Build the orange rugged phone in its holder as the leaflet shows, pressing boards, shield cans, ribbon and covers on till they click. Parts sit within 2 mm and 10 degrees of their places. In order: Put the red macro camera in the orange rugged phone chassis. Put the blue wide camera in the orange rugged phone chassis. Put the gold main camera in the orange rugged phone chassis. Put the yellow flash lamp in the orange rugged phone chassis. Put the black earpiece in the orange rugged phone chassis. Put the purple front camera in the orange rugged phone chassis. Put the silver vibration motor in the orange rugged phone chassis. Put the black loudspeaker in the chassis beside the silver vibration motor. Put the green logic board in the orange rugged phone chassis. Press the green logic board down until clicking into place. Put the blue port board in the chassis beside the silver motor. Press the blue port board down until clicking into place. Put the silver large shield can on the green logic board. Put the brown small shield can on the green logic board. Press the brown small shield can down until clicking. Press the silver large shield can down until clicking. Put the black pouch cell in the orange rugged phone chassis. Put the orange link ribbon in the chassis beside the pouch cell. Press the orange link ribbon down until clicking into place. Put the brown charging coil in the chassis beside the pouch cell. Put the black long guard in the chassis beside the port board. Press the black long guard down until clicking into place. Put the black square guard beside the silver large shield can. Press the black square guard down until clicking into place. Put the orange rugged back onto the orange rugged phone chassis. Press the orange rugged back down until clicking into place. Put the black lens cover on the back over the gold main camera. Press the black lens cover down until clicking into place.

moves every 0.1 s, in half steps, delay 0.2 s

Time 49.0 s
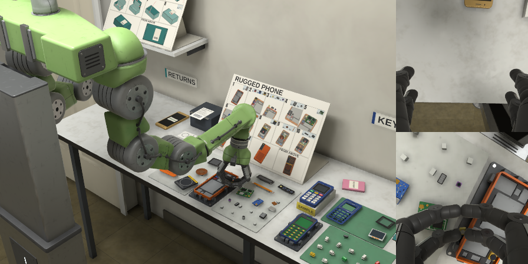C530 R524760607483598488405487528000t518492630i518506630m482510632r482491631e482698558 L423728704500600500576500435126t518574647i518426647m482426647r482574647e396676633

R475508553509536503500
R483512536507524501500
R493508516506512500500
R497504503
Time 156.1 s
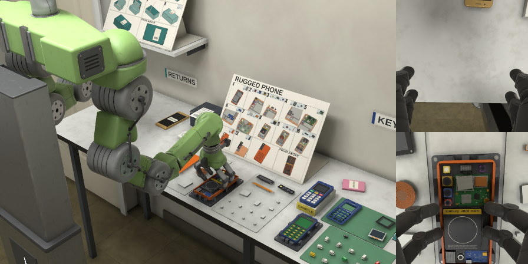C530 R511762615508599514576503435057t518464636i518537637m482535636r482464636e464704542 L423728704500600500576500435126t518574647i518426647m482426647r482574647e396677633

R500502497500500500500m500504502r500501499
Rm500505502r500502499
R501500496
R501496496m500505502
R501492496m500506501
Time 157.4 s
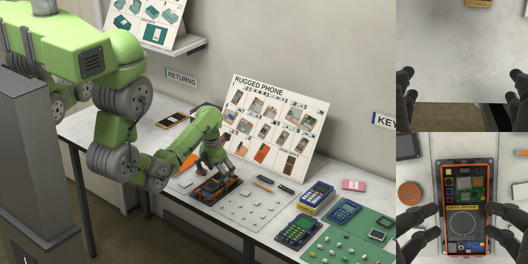C530 R511757615508599513576502435060t518462638i518538638m482539639r482462638e464702542 L423728704500600500576500435126t518574647i518426647m482426647r482574647e396677633

hold
hold
R506498497500508500500t500502498i500497496m500497496r500503496
R514498497499516501500t500508492i500491492m500491492r500509492
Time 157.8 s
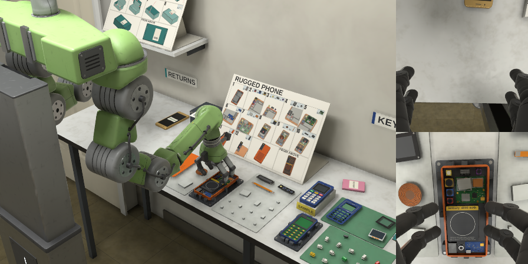C530 R512757615508599513576502435060t518462638i518538638m482538638r482462638e464701542 L423728704500600500576500435126t518574647i518426647m482426647r482574647e396677633

R524498495499528501500t500511493i500488493m500488493r500512493
R532500495497538503500i500489496m500489496r500511496
R544500494497550503500t500505499i500490499m500491499r500510499
R554498493496560504500t500503500i500488500m500488500r500512500
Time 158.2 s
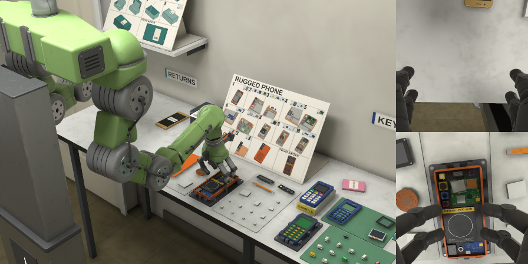C530 R514756614509599512568502427044t518470632i518530631m482530632r482470632e465701543 L423728704500600500576500435126t518574647i518426647m482426647r482574647e396677633

R556498492496564504500t500503500i500489500m500489500r500511500
R558498494496564504500t500505500i500495500m500495500r500505500
R555498494497564506500t500509500i500496500m500496500r500504500
R556498492497564506500t500500499i500499499m500498499r500502499
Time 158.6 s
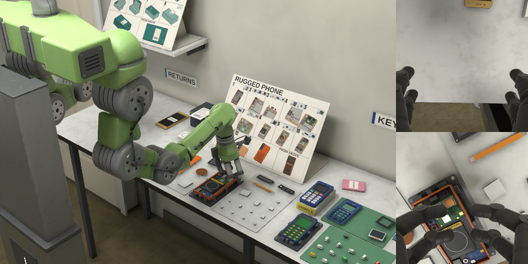C530 R525757613509599505534502406025t518475631i518516631m482517631r482483631e471700549 L423728704500600500576500435126t518574647i518426647m482426647r482574647e396677633

R556498492500564506500t500501499i500494498m500494498r500506498
R556500492500564506500t500503500i500499500m500499500r500501500
R556508492500564506500t500506501
R555518491500564506500t500506500
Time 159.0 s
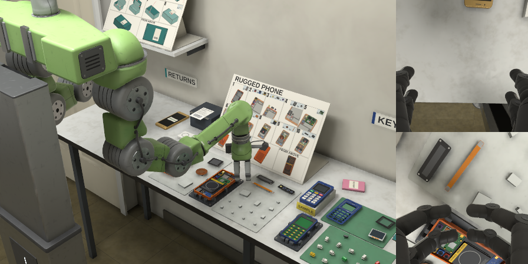C530 R536757612506600500488501401017t518479630i518513630m482513630r482488630e480697555 L423728704500600500576500435126t518574647i518426647m482426647r482574647e396677633

R549526491502556504500t500502499i500498499m500498499r500502499
R539528493503546503500t500502500i500501500m500501500r500499500
R530524495501532501500m500501500
R518516495501522501500r500499501
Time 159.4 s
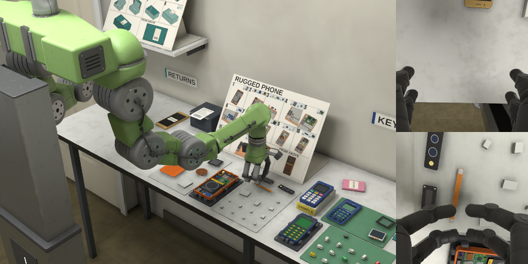C530 R548760611500600498447499415010t518486630i518512630m482512630r482488630e490695560 L423728704500600500576500435126t518574647i518426647m482426647r482574647e396677633

R508508497501512499500
R500502497501504499500
hold
R499498499
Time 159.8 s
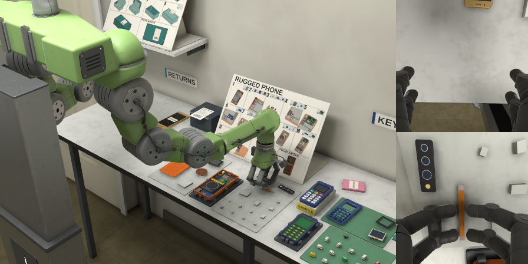C530 R552764610499600499432499426010t518487631i518513630m482513630r482487631e494694561 L424728704500600500576500435126t518574647i518426647m482426647r482574647e396677633

hold
hold
R499510499
R499520499
R497520500
